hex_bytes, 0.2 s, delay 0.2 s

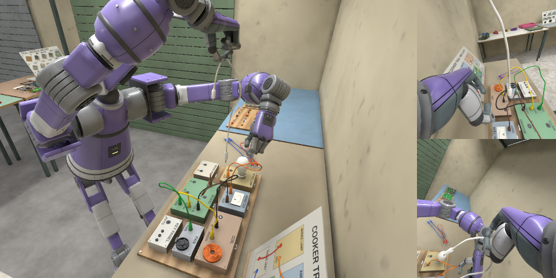R 50 138 658, 26 95 18, 67 -31 67, 0, tips 18 38 107, 19 51 108, 6 44 64, -10 42 57. L 124 416 634, -37 93 2, 6 0 100, 13, tips 17 -27 107, 17 -67 108, 6 -43 74, -10 -40 66. Base. Camera 694, 0 50 86, 100 -1 0

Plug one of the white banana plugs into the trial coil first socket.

800800800800800800FFF8008008008008008008008008008008008008D77C586E7E68057F5DC4800800800800800800800800800800800800800800800
